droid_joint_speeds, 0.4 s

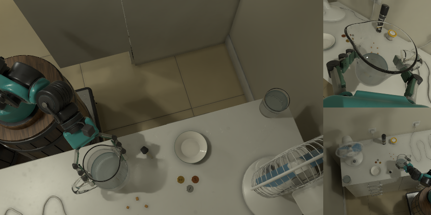R joints 38 -15 130 -41 42 45, 520 -424 137, 31 -80 -51, -92 -40 6, 103. Camera 644 -606 1106, 7 32 -95, 96 -27 -2

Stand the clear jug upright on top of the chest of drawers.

[0.02, 0.00, 0.01, 0.05, -0.03, -0.02, 0.00]
